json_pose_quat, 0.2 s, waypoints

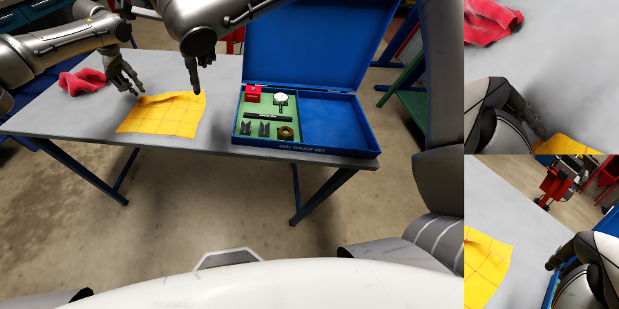R 571 17 1023, 0 0 -100, 97 -25 0, 74, tips 9 -10 133, 17 112 134, 6 47 80, -11 43 72. L 771 272 866, -23 -45 -87, -39 -78 50, 20, tips 14 -25 134, 17 -75 136, 7 -47 80, -11 -44 72. Base. Head -8 54. Camera 129 -9 1270, 58 -8 -81, -14 -99 0
{"right": {"position": [0.571, 0.017, 1.023], "rotation": [0.000, -0.790, -0.613, -0.001], "gripper": 0.074, "thumb": [0.009, -0.010, 0.133], "index": [0.017, 0.112, 0.134], "middle": [0.006, 0.047, 0.080], "ring": [-0.011, 0.043, 0.072]}, "left": {"position": [0.771, 0.272, 0.866], "rotation": [0.252, 0.940, -0.221, -0.061], "gripper": 0.020, "thumb": [0.014, -0.025, 0.134], "index": [0.017, -0.075, 0.136], "middle": [0.007, -0.047, 0.080], "ring": [-0.011, -0.044, 0.072]}, "base": [0.000, 0.000, 0.000], "head": [-0.136, 0.941]}

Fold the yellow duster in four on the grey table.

{"right": {"ring": [-0.010, 0.043, 0.072]}, "left": {"position": [0.771, 0.272, 0.863], "thumb": [0.014, -0.026, 0.134], "index": [0.016, -0.075, 0.136]}, "base": [0.000, 0.000, -0.001], "head": [-0.138, 0.939]}
